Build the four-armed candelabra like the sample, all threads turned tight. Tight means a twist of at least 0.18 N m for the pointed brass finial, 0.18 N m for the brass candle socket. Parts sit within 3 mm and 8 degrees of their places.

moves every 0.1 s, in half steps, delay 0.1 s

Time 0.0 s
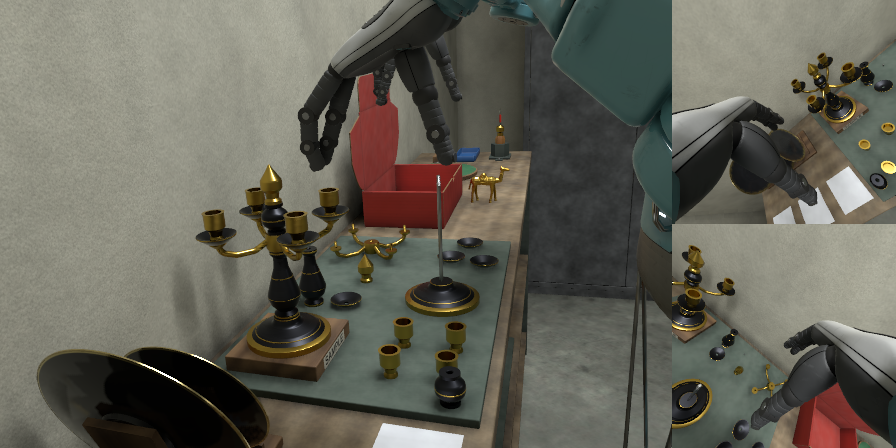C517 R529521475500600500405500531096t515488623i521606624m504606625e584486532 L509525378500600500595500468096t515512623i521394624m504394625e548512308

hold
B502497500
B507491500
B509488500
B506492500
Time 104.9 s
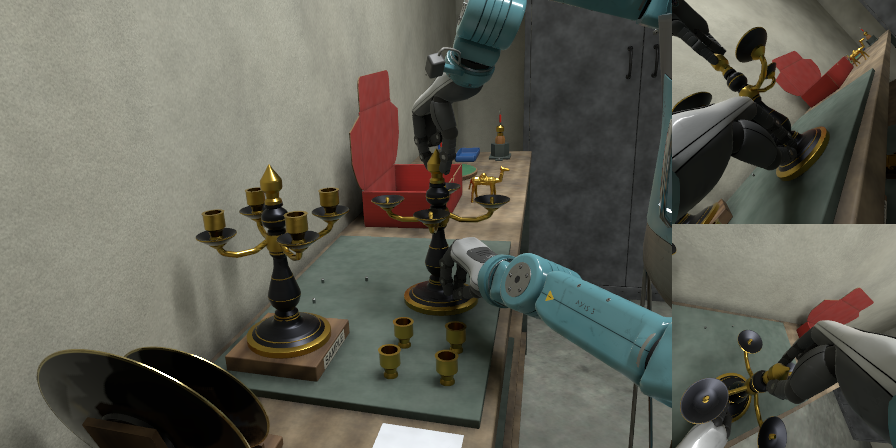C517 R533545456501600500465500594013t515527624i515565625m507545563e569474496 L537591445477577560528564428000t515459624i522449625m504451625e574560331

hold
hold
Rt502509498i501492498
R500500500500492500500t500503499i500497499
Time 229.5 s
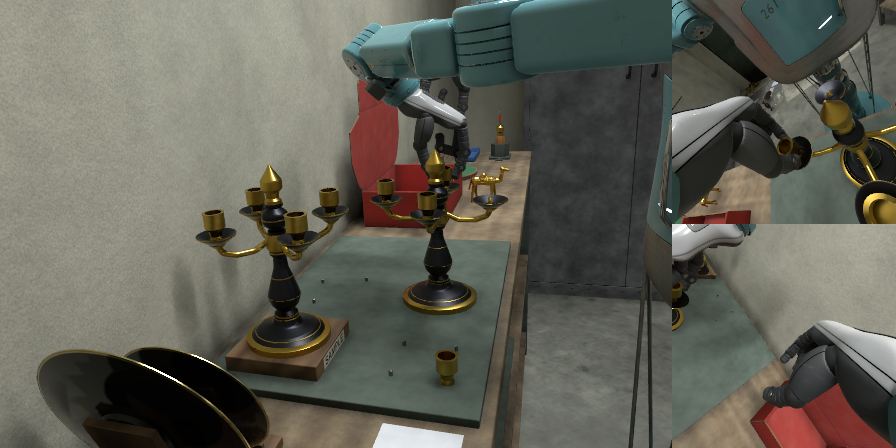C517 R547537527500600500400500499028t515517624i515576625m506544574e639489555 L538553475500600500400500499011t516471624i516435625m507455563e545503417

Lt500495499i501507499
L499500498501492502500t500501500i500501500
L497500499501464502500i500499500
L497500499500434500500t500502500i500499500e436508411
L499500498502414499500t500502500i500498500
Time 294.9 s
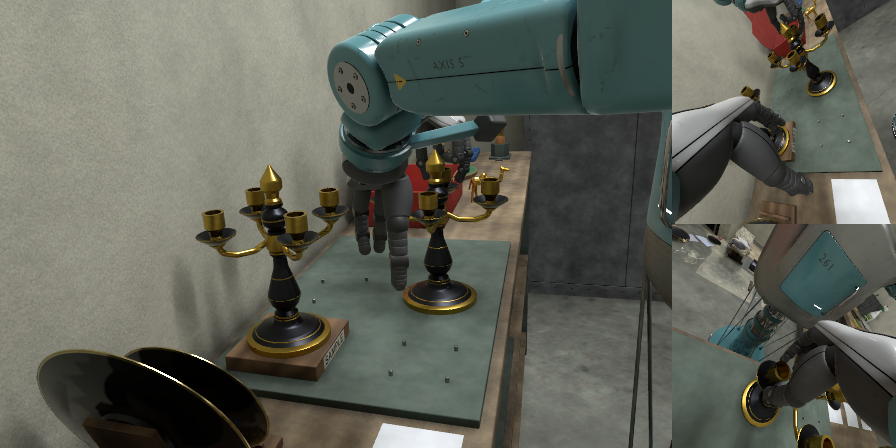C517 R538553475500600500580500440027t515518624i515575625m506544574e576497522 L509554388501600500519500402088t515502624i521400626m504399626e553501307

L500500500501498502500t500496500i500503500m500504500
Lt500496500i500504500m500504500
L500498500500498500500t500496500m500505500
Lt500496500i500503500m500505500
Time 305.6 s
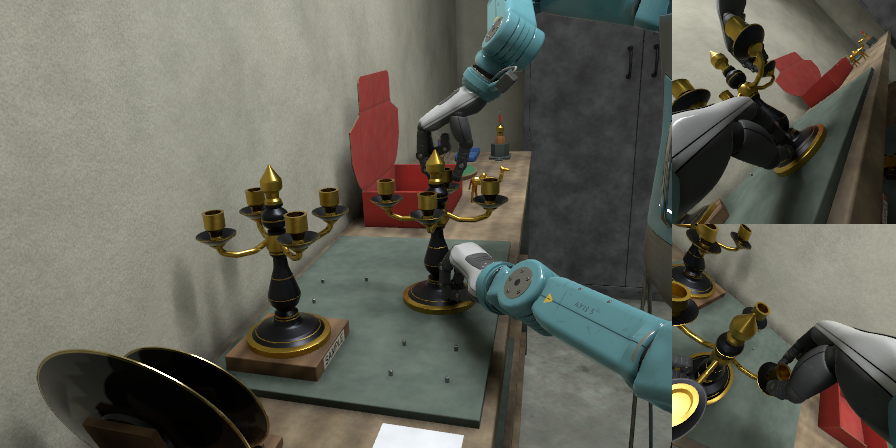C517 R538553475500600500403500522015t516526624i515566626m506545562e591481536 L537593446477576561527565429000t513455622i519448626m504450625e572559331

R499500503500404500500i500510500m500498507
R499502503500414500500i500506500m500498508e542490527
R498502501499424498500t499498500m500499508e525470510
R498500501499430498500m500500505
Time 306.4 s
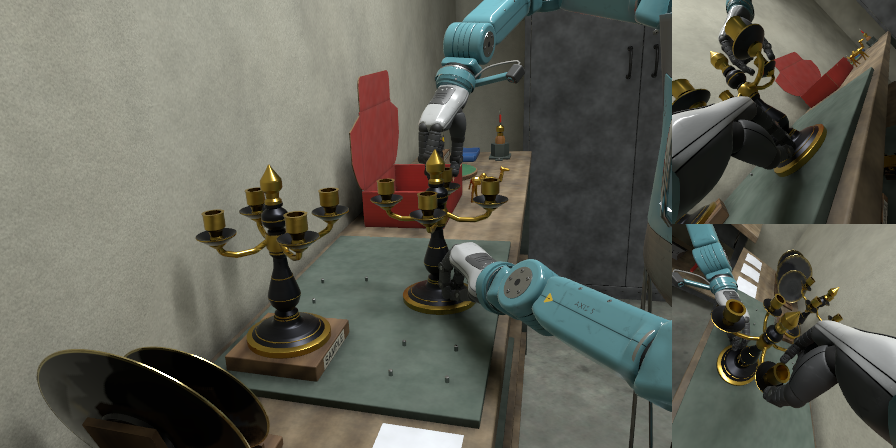C517 R538553475500600500434500425027t515518624i515575626m506544573e600481543 L537593446477576561527565429000t513455622i519448626m504450625e572559331

R498500501500412500500
R501502502500406500500
R498500501500402500500
R498502501500400500500
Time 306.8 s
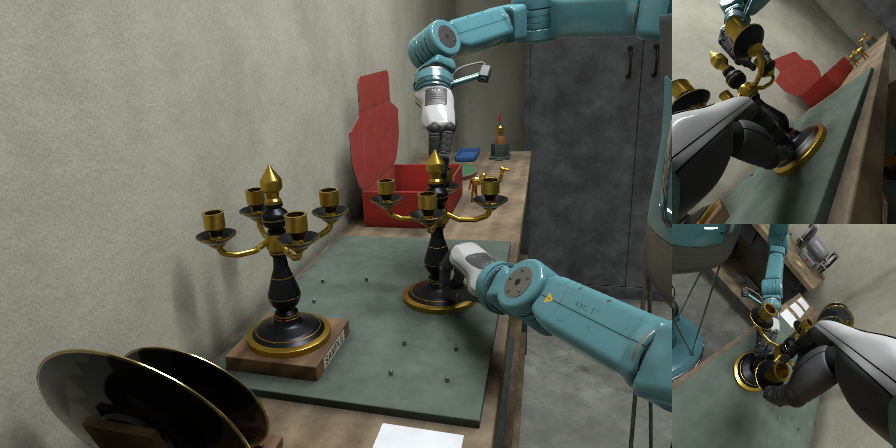C517 R538553475500600501497501400026t515518624i515575626m506543574e591498539 L537593446477576561527565429000t513455622i519448626m504450625e572559331

R498502501500400500500e432510436
R500502500500400500500
R498500501503402501500
R498486501503434501500
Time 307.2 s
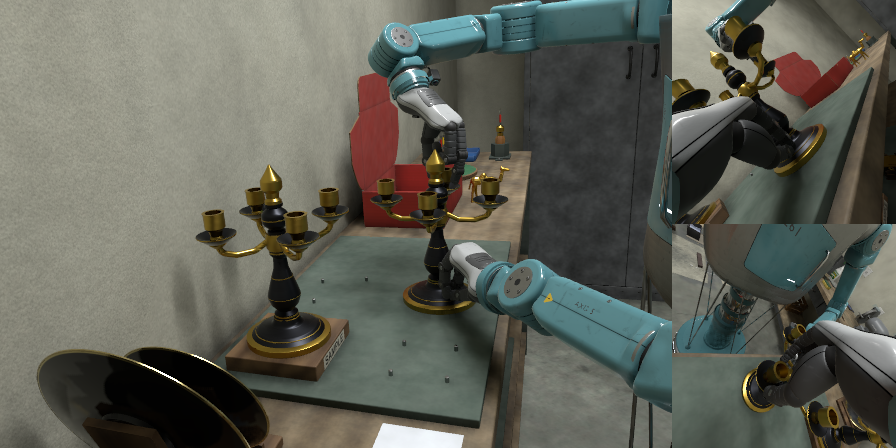C517 R538553475500600499565499424026t515518624i515575626m506543574e578500525 L537593446477576561527565429000t513455622i519448626m504450625e572560331

R500470500502472499500e485476478
R508468482
R518480457
R526488441
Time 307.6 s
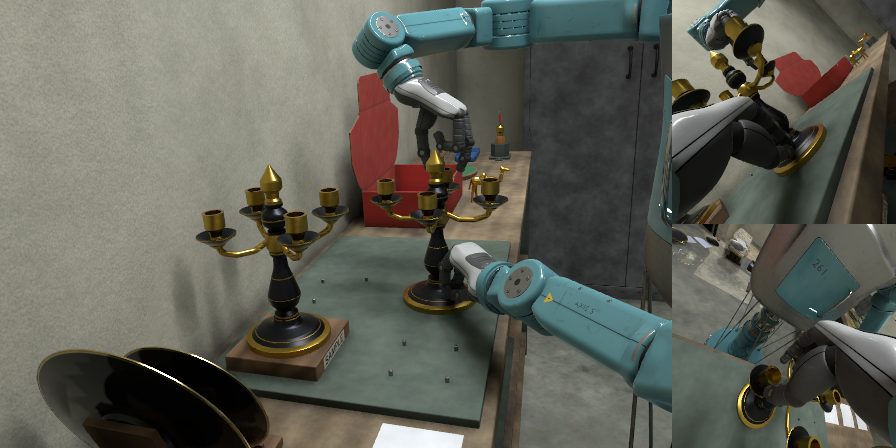C517 R539548473500600500579500439026t515518624i515575626m506543574e576497522 L537593446477576561527565429000t513455622i519448626m504450625e572559331

R532492438
R532492443
R528494451
R523494459e494490490
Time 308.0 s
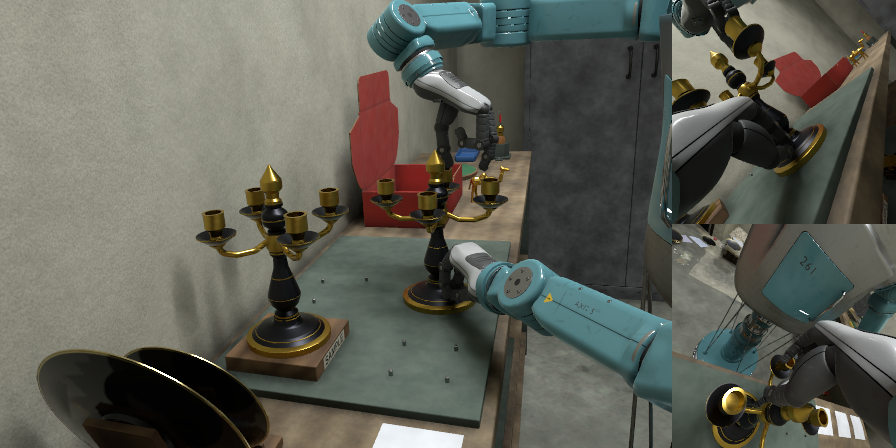C517 R546546461500600501579500439026t515518624i515575626m506543574e574496520 L537593446477576561527565429000t513455622i519448626m504450625e572559331

R519494465
R515496473
R511498479
R505510490
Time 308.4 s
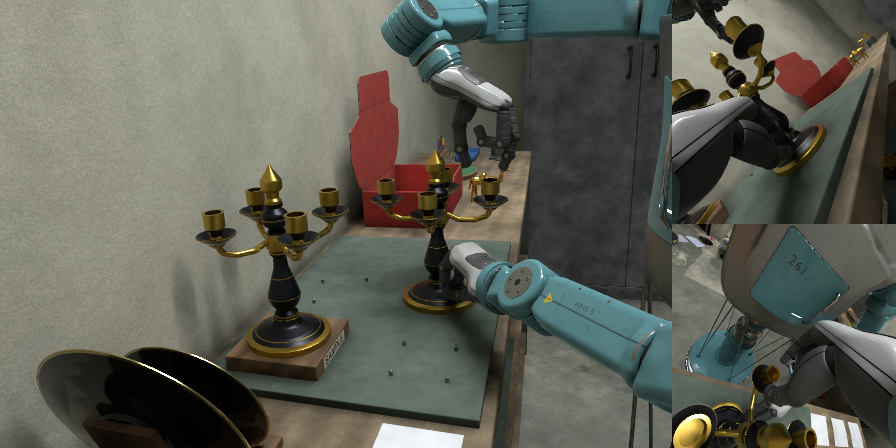C517 R550544452500600500579500439026t515518624i515575626m506543574e573495518 L537593446477576561527565429000t513455622i519448626m504450625e572560331

R501524497
R498532501
R498532501
R498526501
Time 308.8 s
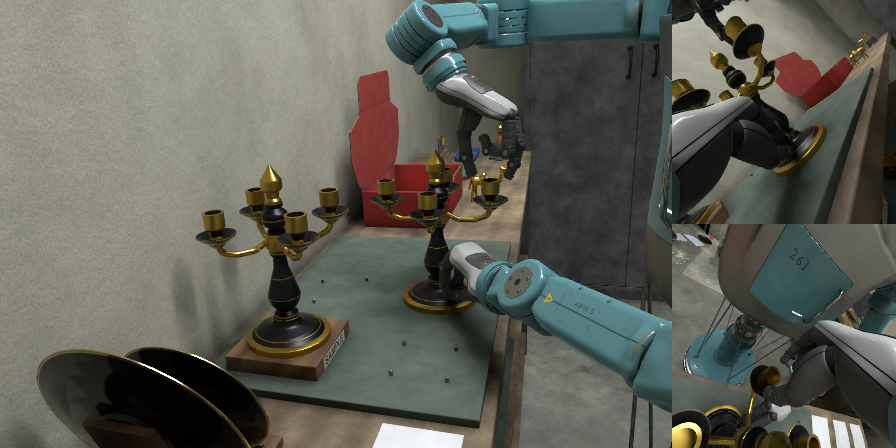C517 R551549451500600500579500439026t515518624i515575626m506543574e573498517 L537593446477576561527565429000t513455622i519448626m504450625e572560331

R499520503
R499514503
R498508501
R498504501
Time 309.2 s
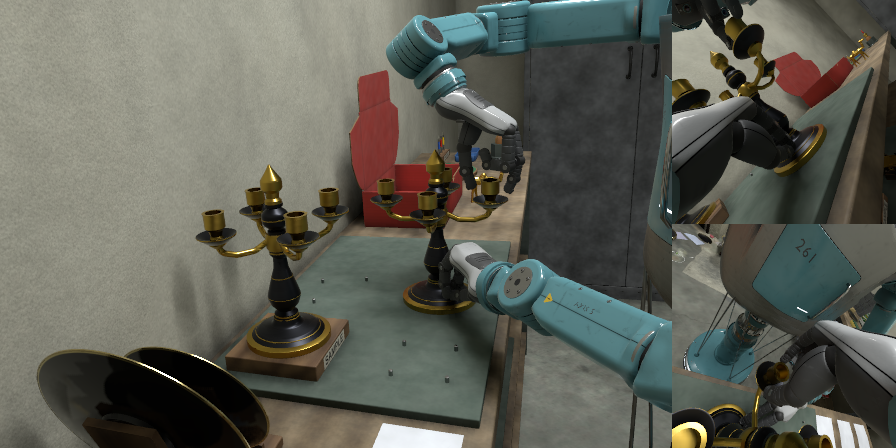C517 R551553451500600500579500439026t515518624i515575626m506543574e573500517 L537593446477576561527565429000t513455622i519448626m504450625e572560331

hold
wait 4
R497500503
hold
hold
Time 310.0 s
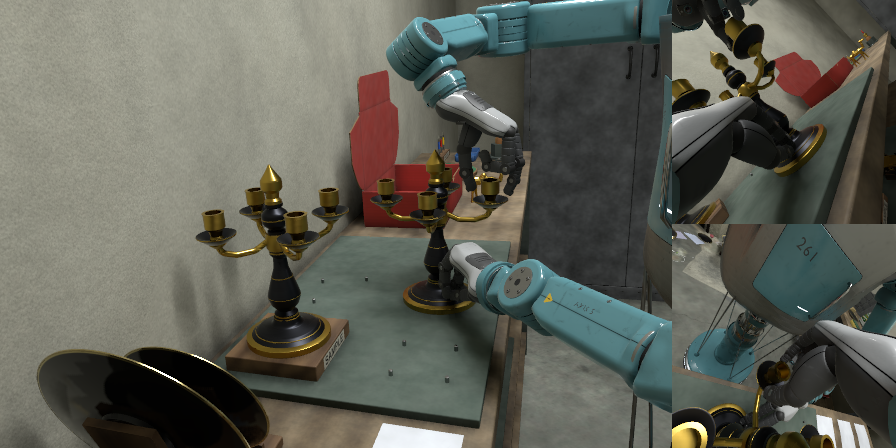C517 R551553451500600500579500439026t515518624i515575626m506543574e573500517 L537593446477576561527565429000t513455622i519448626m504450625e572560331

hold
Rt500505500i500495500
Ri500494500
R498502501500502500500t500505500i500494500
Rt500504500i500494500
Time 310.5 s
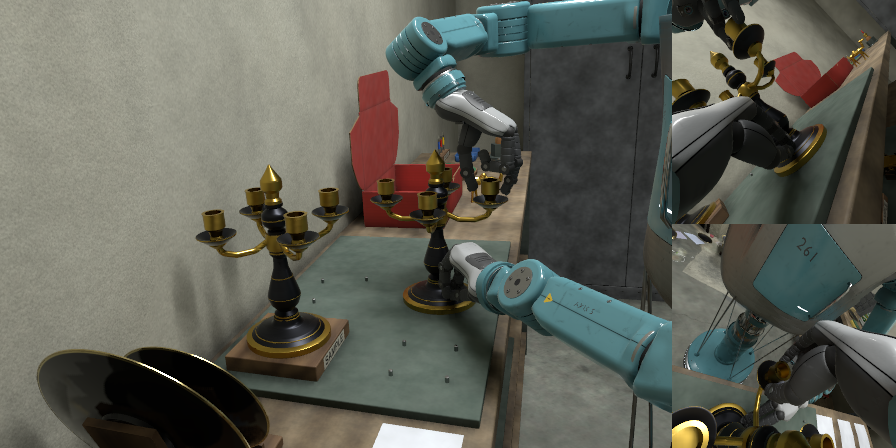C517 R551553451500600500579500439019t515523624i515570626m506543574e573500517 L537593446477576561527565429000t513455622i519448626m504450625e572560331

Rt500504500i500494500
R501500502500502500500t500504500i500494500
Rt500504500i500499500
Rt500505500i500500499
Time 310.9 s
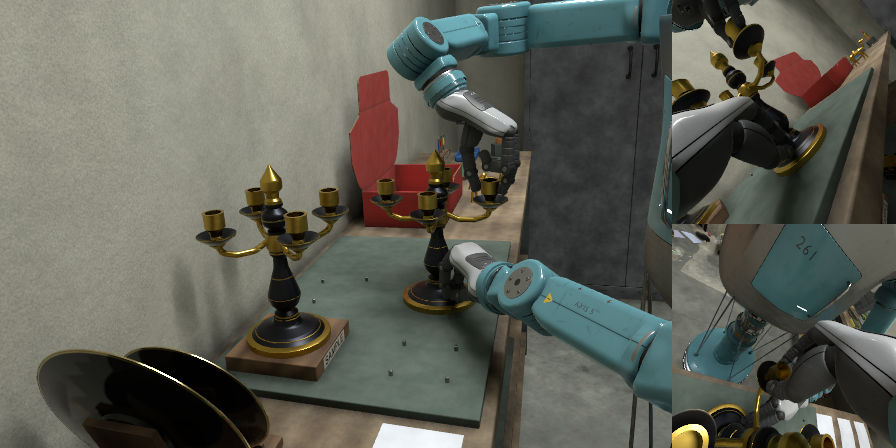C517 R551553451500600500578500438013t515527625i515566626m506543574e573500518 L537593446477576561527565429000t513455622i519448626m504450625e572560331

R496502501500502500500t500502500
R496502501500508500500t501510497i502484496m500500499
R498500501500534500500t502521492i505473491m500500497e516490526
R499500503500562500500t503530487i506466485
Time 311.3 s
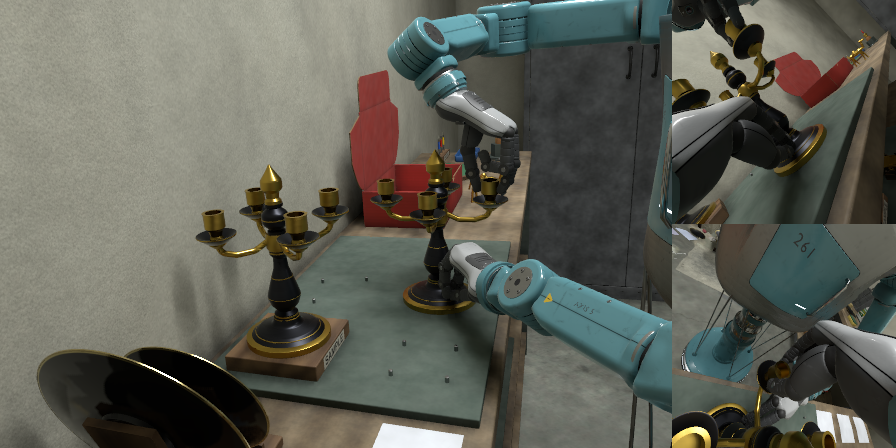C517 R551553451500600501571500430010t515530624i516565626m507543573e574499520 L537593446477576561527565429000t513455622i519448626m504450625e572559331

R497500503500578500500m500500497
R497500503498582501500t505529488i503468485m500500497e544482558
R496500501498582501500t507529488m500500497
R496500501500582500500m500500497
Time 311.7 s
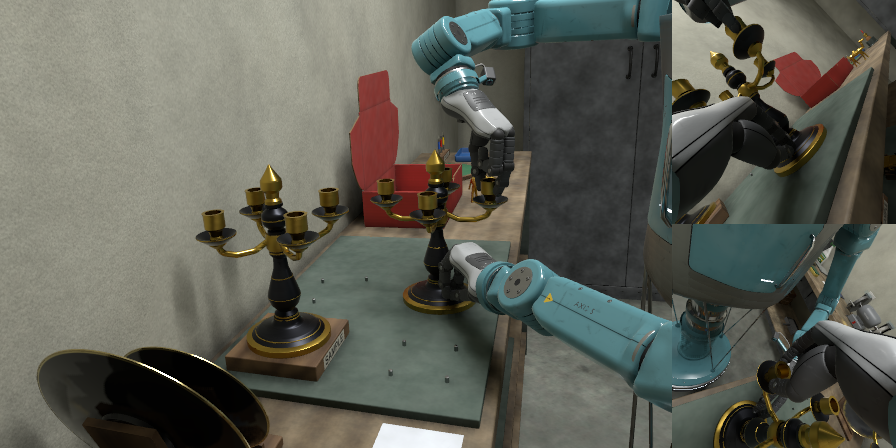C517 R551553451500600501521501402009t514530624i516564625m507543569e583496531 L537593446477576561527565429000t513455622i519448626m504450625e572560331

R497500503500582500500e535456529
R499500503498582501500m500500497
R498500501498578501500
R499500503500572500500m500500497
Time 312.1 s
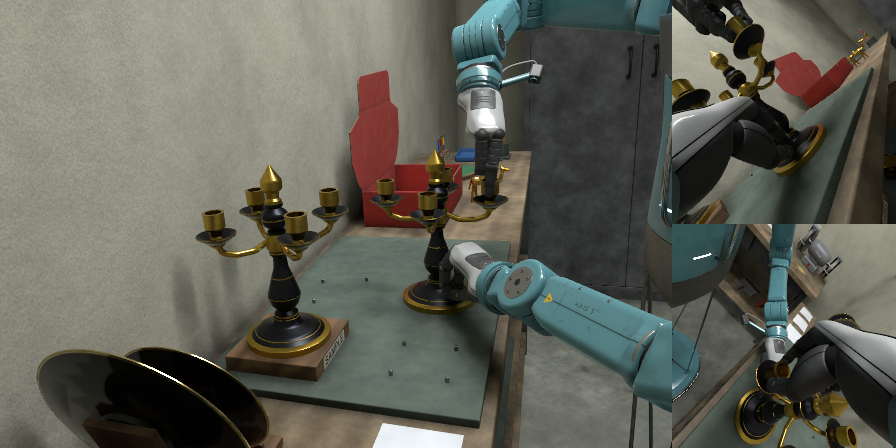C517 R551553451500600501463501407009t516530624i515564625m507544565e589485536 L537593446477576561527565429000t513455622i519448626m504450625e572559331

R499500503500570500500e505492502
R500500500499574498500
R498500501498570501500m500501499
R498500501498554501500e484510487
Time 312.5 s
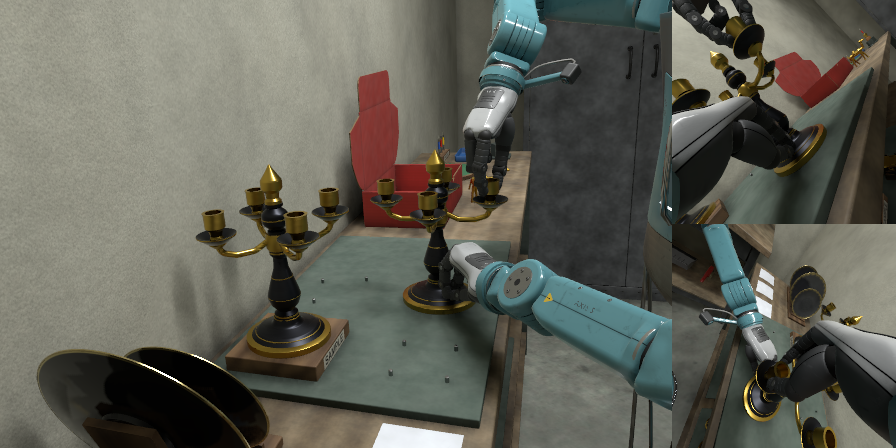C517 R551553451501600501426501433009t516530624i515564625m507544564e589485536 L537593446477576561527565429000t513455622i519448626m504450625e573559331

R498500501498542501500
R498500501500538500500
R498498501500538500500
R498500501500538500500
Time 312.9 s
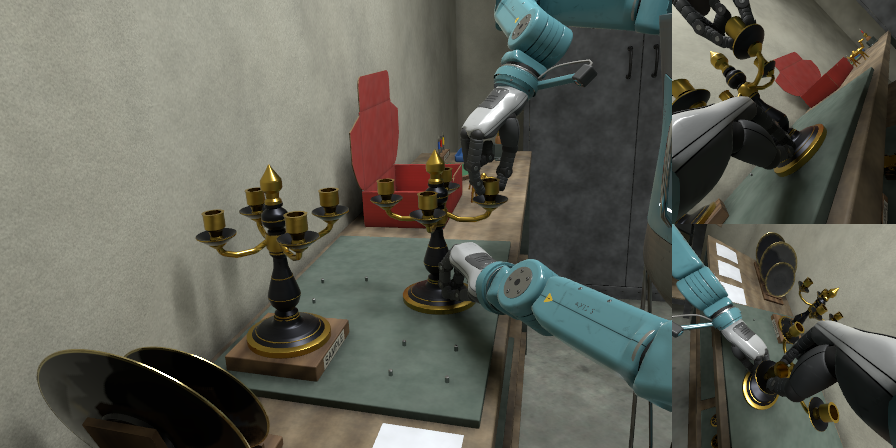C517 R551553451500600500407500462009t516530624i515564625m507544563e584487532 L537593446477576561527565429000t513455622i519448626m504450625e572559331

R497500499500538500500
R497500499500538500500e474496471
R498500501500538500500
R498500501500538500500
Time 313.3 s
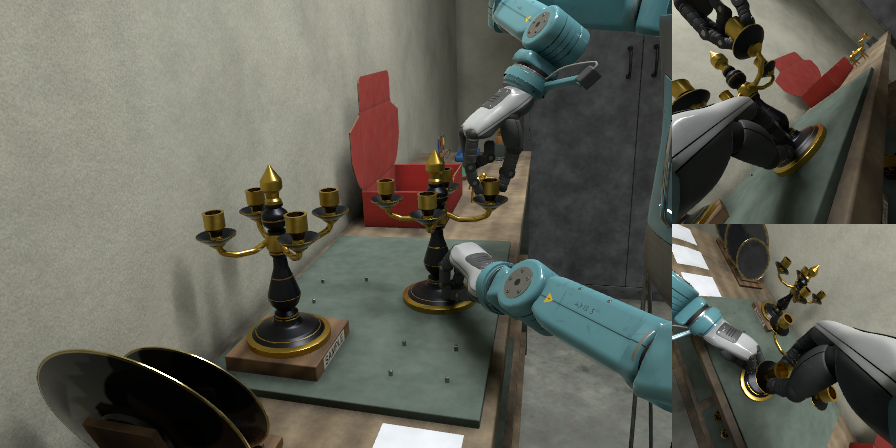C517 R551553451500600500401500490010t516529624i515563625m507544563e579488526 L537593446477576561527565429000t513455622i519448626m504450625e572560331

R498500501500538500500
R498500501500538500500t503531487i506470486m500501500
R498500501500538500500
R498500501500538500500
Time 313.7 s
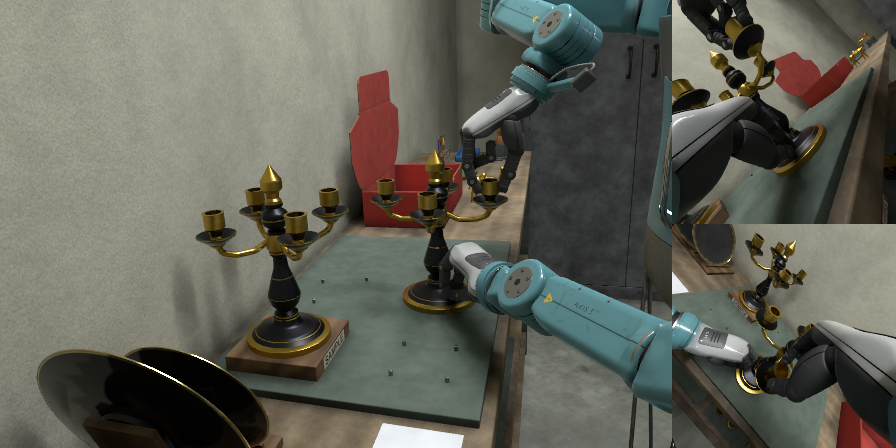C517 R551553451500600500402500518010t515529624i515563625m507545563e574489519 L537593446477576561527565429000t513455622i519448626m504450625e572560331

R498500501500536500500e481498462
R498500501502536499500
R498500501502538499500 L498518501
R498500501499538498500e486500469
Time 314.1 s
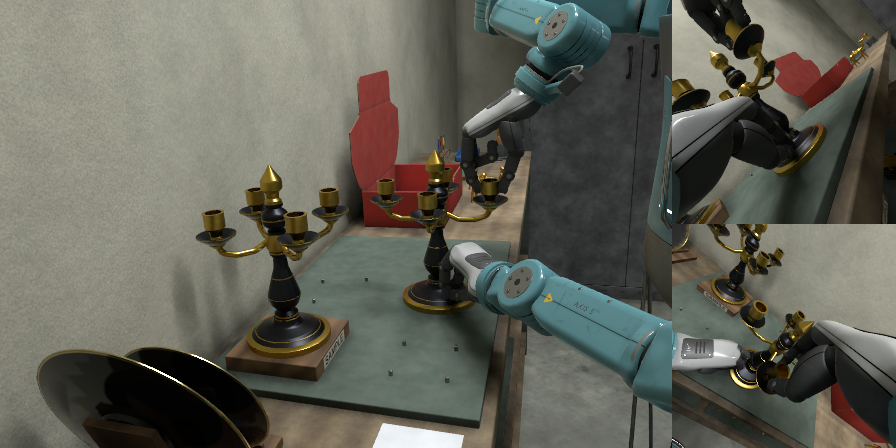C517 R551553451500600500409500540010t515529624i515563625m507545563e571489513 L537593446477576561527565429000t513455622i519448626m504450625e572560331

R498500501500538500500e488484468
R498500501500538500500e489476461
R498500501500538500500e492468462
R498500501500536500500e494470462
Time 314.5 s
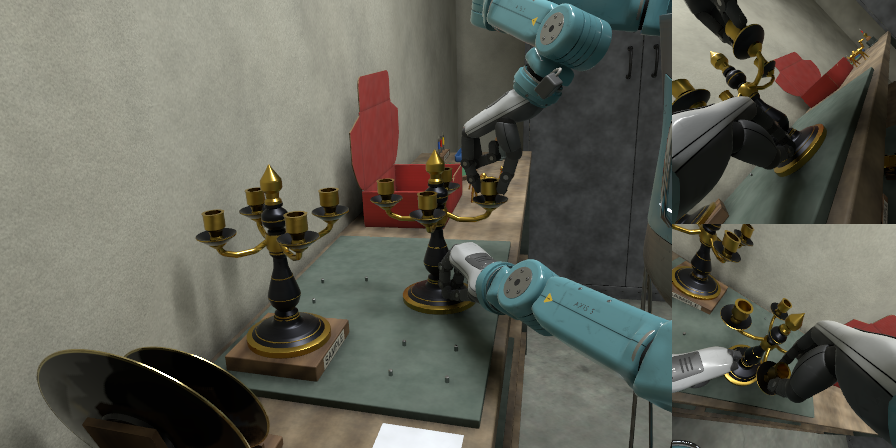C517 R551553451500600500426500567010t514530624i515563625m507545563e568485504 L537593446477576561527565429000t513455622i519448626m504450625e572559331

R498500501500536500500e495474465
R498498501499538498500e497474465
R498500501500530500500
R498500501500514500500t508531487
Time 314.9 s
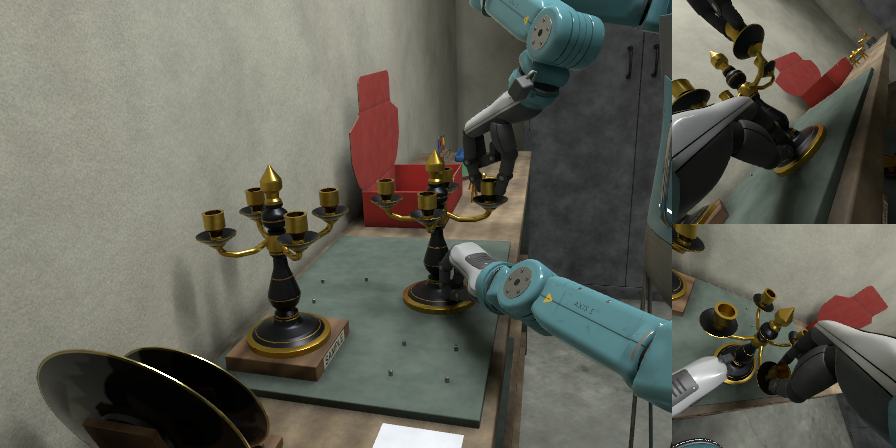C517 R551553451500600500445500584010t512530624i515563625m507545563e567481497 L537593446477576561527565429000t513455622i519448626m504450625e572560331

Re501492497
hold
hold
hold
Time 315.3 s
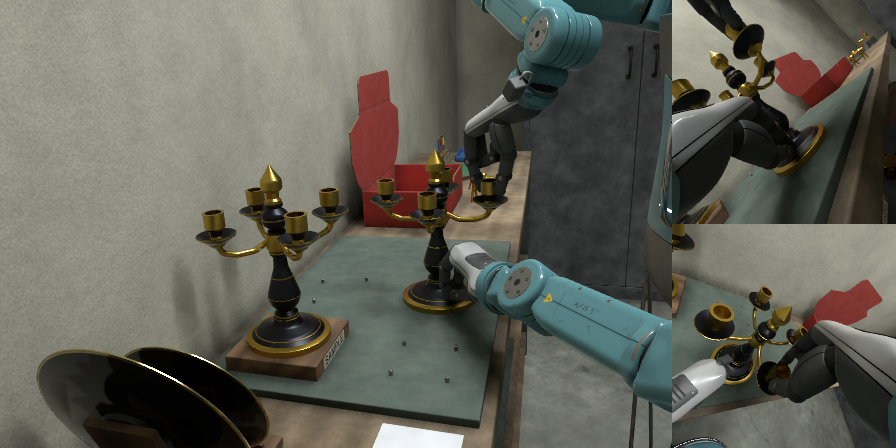C517 R551553451500600500446500584010t513530624i515563625m507545563e567480497 L537593446477576561527565429000t513455622i519448626m504450625e572559331

Rt504516495i502484495
R499500503500494500500t499500500i500499500
R499500503500462500500t500499500i500501500
R499500503500426500500t500499500i500501500
R499500503500408500500t500499500i500502500
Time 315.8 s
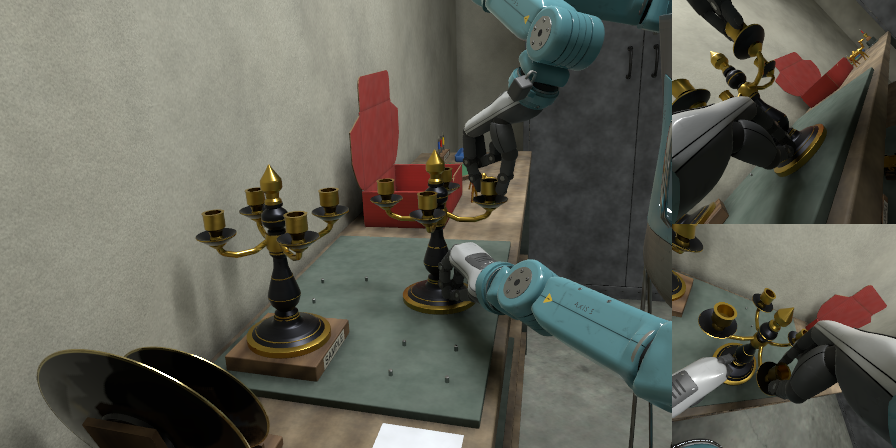C517 R551553451500600500437500577013t512527624i515565626m507545563e568479499 L537593446477576561527565429000t513455622i519448626m504450625e572559331

R499502503500406500500t500499500i500502500e533484575
R498500501500406500500t501496500i500504500m500498503
R500500500500406500500t502497500i500503500m500498507e547494583
R499502503500406500500m500498507
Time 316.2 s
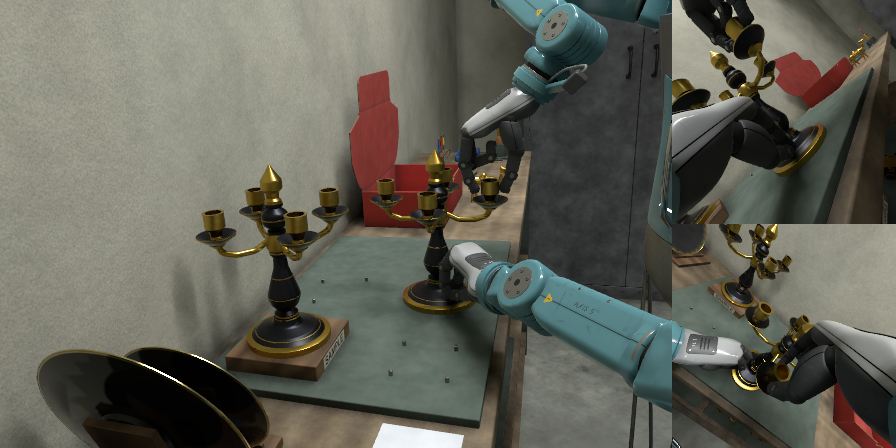C517 R551553451500600500402500520017t513525624i515568626m507545564e575476514 L537593446477576561527565429000t513455622i519448626m504450625e572559331

R499502503499406498500t501500500m499500506e555492571
R499502503499404498500m499501505
R498500501499410498500m500500502
R496498501498444501500m500500502
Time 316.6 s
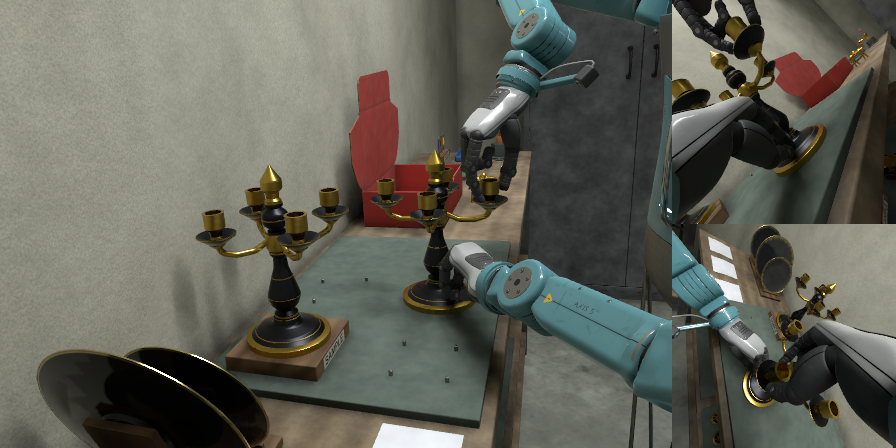C517 R551553451500600501412501452019t515523624i515570626m506543572e586474528 L537593446477576561527565429000t513455622i519448626m504450625e572559331

hold
hold
hold
R498502501t500505500i500494500
hold
